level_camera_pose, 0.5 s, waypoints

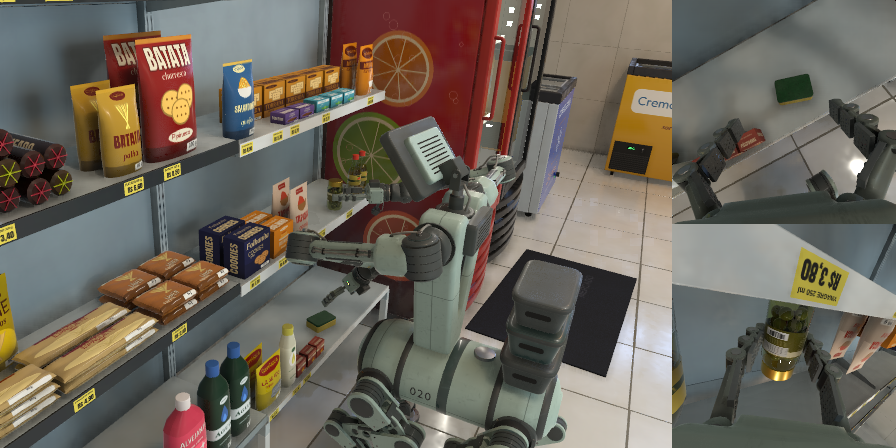R 42 737 1986, -100 6 -7, 7 0 -100, 54. L 60 1026 1756, -43 79 44, 71 0 71, 116. Camera 1390, 2 39 92, 100 -5 0
R511684747400506493507500400054 L515757689457579544571500571116

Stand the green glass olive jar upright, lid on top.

R511685746400505493507500400076
